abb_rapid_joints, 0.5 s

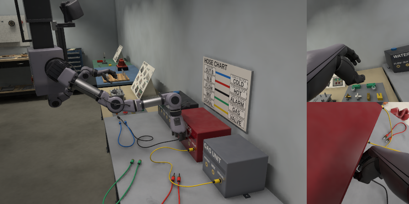R joints 47 26 48 7 -92 92, 594 -550 80, 24 39 -89, -26 -86 -44, 13, tips 15 34 124, 22 62 126, 5 61 125, -12 43 56, -28 40 51. L joints -5 22 140 18 -55 30, 492 260 259, 58 -35 -73, -81 -12 -58, 41, tips 15 -19 124, 23 -75 125, 5 -74 125, -13 -75 122, -34 -75 109. Torso joints 504. Base. Camera -124 -1630 726, 43 84 -32, 89 -46 -3
T_ROB_R: MoveAbsJ [46.9,25.8,47.6,6.6,-91.9,92.3], vmax, fine, tool0;
T_ROB_R: g_MoveTo 12.5;
T_ROB_R: Set_thumb [14.6,34.1,123.5];
T_ROB_R: Set_index [21.8,62.3,125.6];
T_ROB_R: Set_middle [5.0,60.8,125.0];
T_ROB_R: Set_ring [-11.8,42.6,55.8];
T_ROB_R: Set_little [-27.7,39.9,51.1];
T_ROB_L: MoveAbsJ [-5.0,21.8,140.0,17.8,-55.2,30.0], vmax, fine, tool0;
T_ROB_L: g_MoveTo 40.6;
T_ROB_L: Set_thumb [14.8,-19.0,124.3];
T_ROB_L: Set_index [23.0,-74.7,125.3];
T_ROB_L: Set_middle [5.0,-74.4,125.4];
T_ROB_L: Set_ring [-13.3,-74.7,121.8];
T_ROB_L: Set_little [-34.0,-75.2,109.2];
Set_torso [504.4];
Set_base [0.0,0.0,0.0];

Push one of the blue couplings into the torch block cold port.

T_ROB_R: MoveAbsJ [24.0,36.0,87.3,21.8,-100.3,105.5], vmax, fine, tool0;
T_ROB_R: g_MoveTo 22.2;
T_ROB_R: Set_thumb [14.6,28.9,124.5];
T_ROB_R: Set_index [21.8,66.3,125.6];
T_ROB_R: Set_middle [5.0,64.8,125.0];
T_ROB_R: Set_ring [-11.5,40.1,65.2];
T_ROB_R: Set_little [-27.4,37.6,59.0];
T_ROB_L: MoveAbsJ [-4.9,21.6,140.0,17.8,-55.3,29.8], vmax, fine, tool0;
T_ROB_L: g_MoveTo 40.9;
T_ROB_L: Set_thumb [15.5,-19.1,124.0];
T_ROB_L: Set_index [23.2,-74.1,125.8];
T_ROB_L: Set_middle [5.0,-74.8,125.9];
T_ROB_L: Set_ring [-13.6,-74.5,121.8];
T_ROB_L: Set_little [-34.3,-74.9,109.2];
